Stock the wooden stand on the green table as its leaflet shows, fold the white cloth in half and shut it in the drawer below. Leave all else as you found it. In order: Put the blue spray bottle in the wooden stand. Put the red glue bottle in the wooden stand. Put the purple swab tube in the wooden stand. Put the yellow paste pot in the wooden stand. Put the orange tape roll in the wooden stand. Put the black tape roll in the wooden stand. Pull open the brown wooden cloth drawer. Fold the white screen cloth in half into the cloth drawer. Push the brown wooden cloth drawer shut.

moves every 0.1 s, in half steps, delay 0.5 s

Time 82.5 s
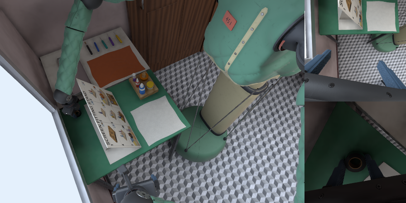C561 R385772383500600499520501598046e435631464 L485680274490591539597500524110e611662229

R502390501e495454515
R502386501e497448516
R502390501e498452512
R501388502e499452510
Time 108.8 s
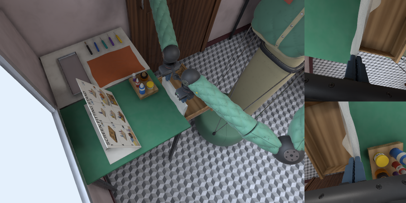C561 R526739426500600500413500452002e512634541 L547739389500600500588500548002e642701307

hold
L504496499
hold
hold
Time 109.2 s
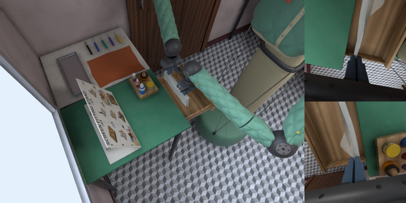C561 R528740435500600500413500451002e515633548 L549740398500600500587500549002e640704312

L504498501
R501496502
hold
hold
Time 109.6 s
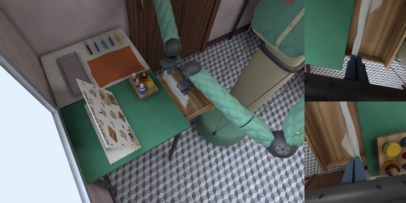C561 R528740435500600500413500451002e515633549 L549740398500600500587500549002e640704312

hold
hold
hold
R502514499e495504488 L502514499
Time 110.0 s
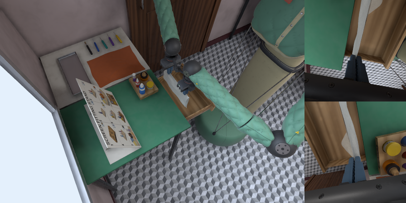C561 R528740435500600500413500451002e515633549 L549740398500600500587500549002e640704312

R502534499e495514482 L502534499
R501552498e497526480 L502552499
R500562500e499532477 L501562498
R502568501e499534475 L501566498
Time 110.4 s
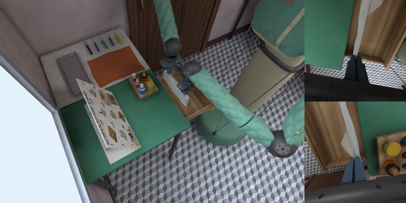C561 R528740435500600500413500451002e515633549 L549740398500600500587500549002e640704312

R502568501e501536477 L502568499
R509566505e502536480 L510566503
R519564508e505536485 L519566508
R531556515e507534490 L530558513
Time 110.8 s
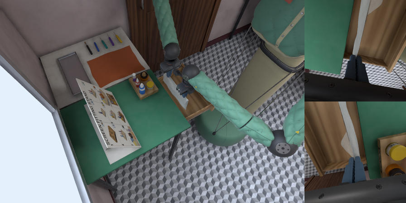C561 R528751435500600500413500451002e515638546 L549751398500600500587500549002e642706314

R540550520 L542552521
R545546524 L548546523
R549544525 L549544525
R549544525 L547544524
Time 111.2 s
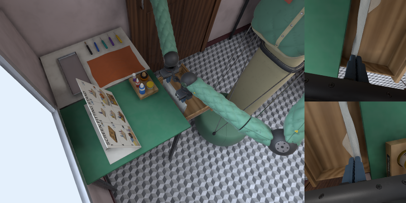C561 R529767436500600500413500451002e516645542 L550767399500600500587500549002e646710316

R546546526 L547546524e517514513
R545546524 L546546522
R547546524 L548548523
R542540521e510524495 L540540518
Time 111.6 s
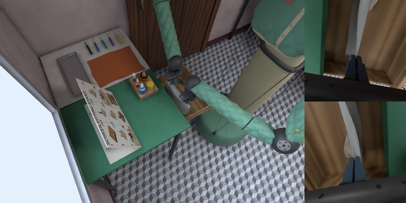C561 R539778441500600500413500451002e519652543 L560778404500600500587500549002e653714319

R531532515 L531532515
R523524513 L526526512
R518518510 L518518510
R511508505 L509508505
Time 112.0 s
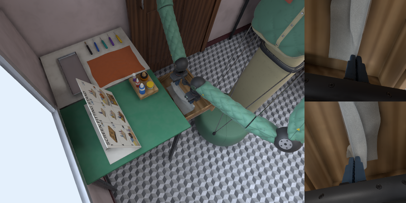C561 R548789446500600500413500451002e522659544 L570789409500600500587500549002e659718321

hold
L502498499
hold
hold
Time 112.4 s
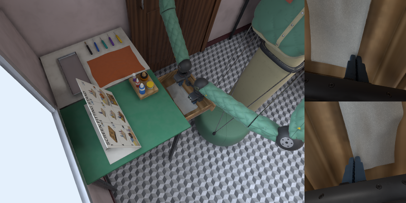C561 R554795449500600500413500451002e524663544 L575795412500600500587500549002e662720324

R502498501
hold
R500498500 L503498497
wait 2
R502498501
hold
R502498501500500500518 L502498499498500499518
hold
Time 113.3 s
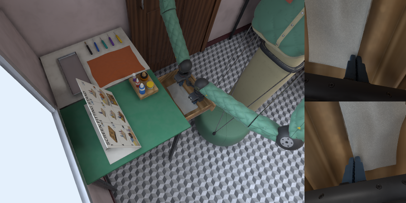C561 R554796450500600500413500451002e524663544 L575796412500600500587500549002e662720324

hold
hold
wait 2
R510494503 L506496502
R520492510 L515494506
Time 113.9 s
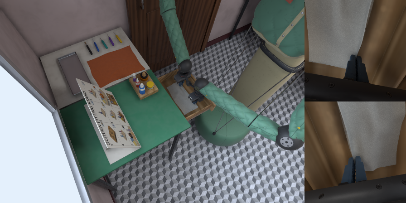C561 R554796450500600500413500451020e524663544 L575796412500600499587500549019e662720324

R525484514 L522490511
R526472512 L523486513
R519454506 L520478510
R508432502e489466516 L513470506
R512416502e490458520 L506456502
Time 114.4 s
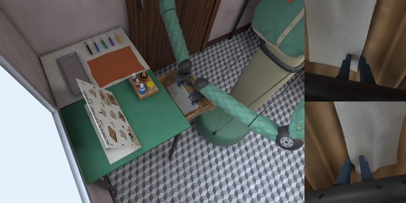C561 R555795450500600500413500451020e525663545 L576796412500600499587500549020e663720324

R529408502e495462524 L502442499
R546424505495500509500e505480526 L503428497
R560458508489500522500 L504422495
R576480510485500529500 L506420487502500501500
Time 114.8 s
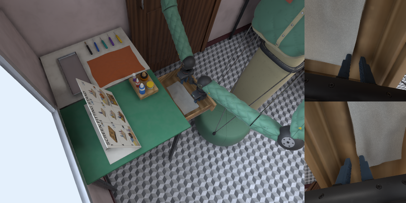C561 R559788453500600500413500451020e525659550 L580792415500600499587501549020e665720323

R593494511482500532500 L508424473
R599498511482500532500 L512436460506500502500
R603498510482500532500e545576497 L514444446509500505500
R600500509482502532500e547578491 L516454438511500505500
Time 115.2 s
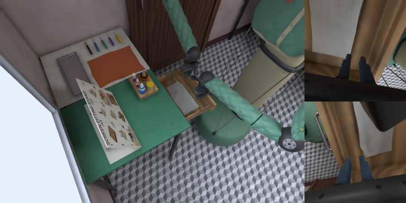C561 R566771453495600497413494451020e526655556 L580779415500600499587501549020e663718320

R589506508482500532500e550578488 L516460434513500506500
R579522509484500526500e549574483 L518464432513500506500
R561548506490500520500e542566479 L518466434511500505500
R539574503494500513500e533556474 L516466434508500507500
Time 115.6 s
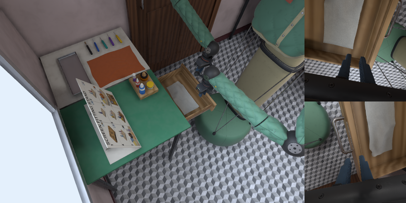C561 R585769456472595485417468453020e536670558 L582764408498600503587500549020e668713310

R517594499e523542473 L519466430510500507500
R501600498e514532473 L517468434511500505500
R495598496e510528472 L515470442509502505500
R495584496e510524474 L514476454507502504500
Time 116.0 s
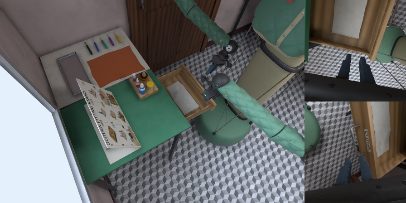C561 R603773458453584474426446459020e547687554 L585755393494599512587500549020e679705297

R495562496e508518481 L510480465505500504500
R498536499e503510488 L506488479
R501512502 L502494492
R501500502
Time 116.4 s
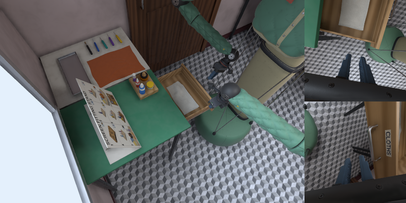C561 R606794457449582472429442460020e551696548 L589748379489598519587500549020e691695286

L501498502
hold
hold
hold
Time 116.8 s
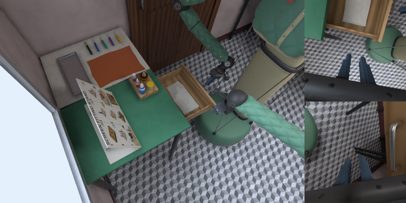C561 R605806457449582472429442460020e553699545 L590745372487597522588500548020e696690282

L501498502
hold
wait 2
R491498495500500500540 L502498501502500501540
R482498490500500500540 L502496501502500501540
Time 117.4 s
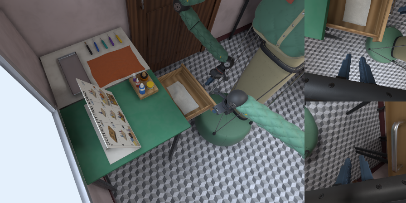C561 R605806457450582472428443460020e553699545 L590745372488597522588500548020e696690282

R479498487500500500540 L502498501500500500540
R477498487500500500540 L501498502498500499540
R470498483500500500540e481488488 L501498502500500500540
R459498477500500500540e477486485 L502496501500500500540
R443500468500500500528e474482484 L502498501500500500529
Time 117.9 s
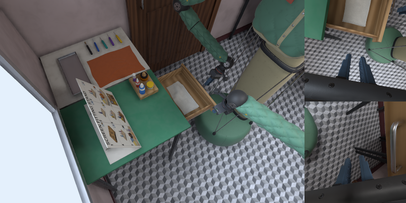C561 R603806456450582472428443460021e552698545 L590745372487597523588500548032e696690282

R423494458e466476481
R419488455e466476481
R416490452e466478480
R414490452e468478476
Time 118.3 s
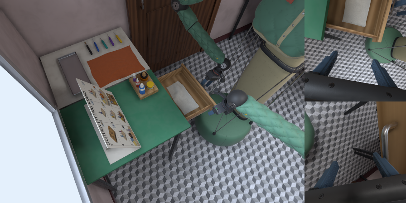C561 R597807452451583473428444460099e549696543 L590745372488597523588500548100e696690282

R416490452e469478476
R414490452e472480475
R418492455e474482474
R425492457e476482474
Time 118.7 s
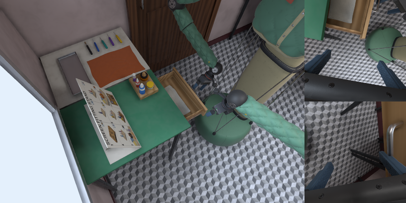C561 R579807442451583473427445459108e542691539 L590745373488597523588500548110e696690282

R432492461e478486475
R450492471e485490481
R466492481e491494487
R475492486e493494489
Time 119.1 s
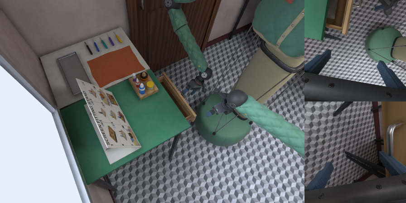C561 R560807432451583473427445459109e535687533 L590745373488597523588500548110e696690282

R480492490
R490492493
R498490499
R511488505
